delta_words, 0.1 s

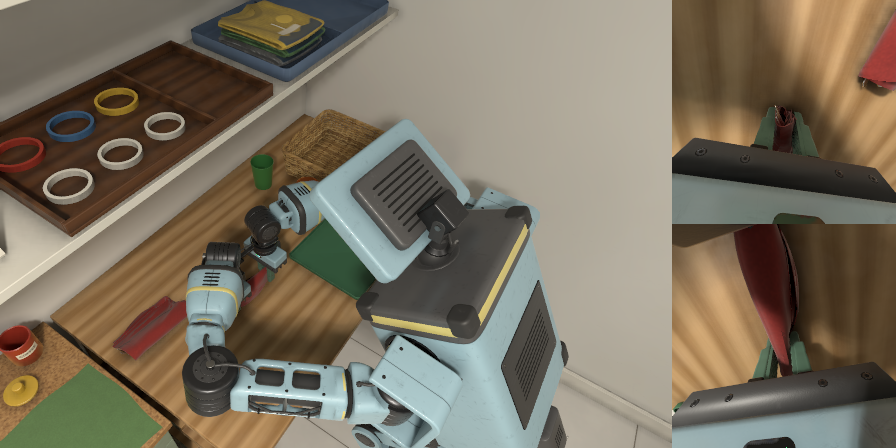R -119 1050 749, 1 100 -1, -81 2 59, 17. L -200 1051 646, 0 100 0, -81 -1 59, 22. Base. Camera 1867, 5 74 67, 100 -7 0

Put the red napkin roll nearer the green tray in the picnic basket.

R left 1 up 3 away 1 tipaway 0 close 2 L up 2 tipaway 0 close 2 B500500500
